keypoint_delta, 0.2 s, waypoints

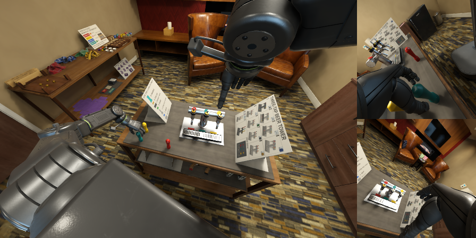R 128 204 258, 0 100 0, 49 0 87, 81, tips 13 -10 103, 18 89 104, 3 90 105, -11 90 102, -24 88 86. L -270 675 433, 0 100 0, -99 0 13, 49, tips 13 -8 104, 20 -70 106, 5 -70 106, -9 -33 56, -18 -32 50. Base. Camera 774, 0 77 64, 100 0 0

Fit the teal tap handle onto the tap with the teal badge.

R500500500 L500500500509500499491500501t500495500i500504500m500504500r500500500l500500500 B500500500
